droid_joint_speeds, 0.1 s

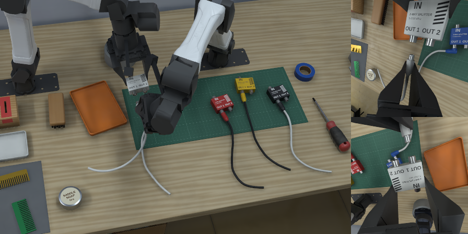R joints 71 1 98 70 94 -109, 217 1 152, 12 15 -98, 1 -99 -15, 54. L joints 35 32 66 80 61 35, 310 -6 142, -26 -41 -87, -4 91 -42, 13. Camera 1211 -226 1374, -56 20 -80, 24 97 8

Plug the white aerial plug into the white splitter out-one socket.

[0.00, 0.00, 0.00, 0.00, 0.00, 0.00, 0.41, 0.04, -0.08, 0.09, 0.03, -0.03, 0.01, 0.96]
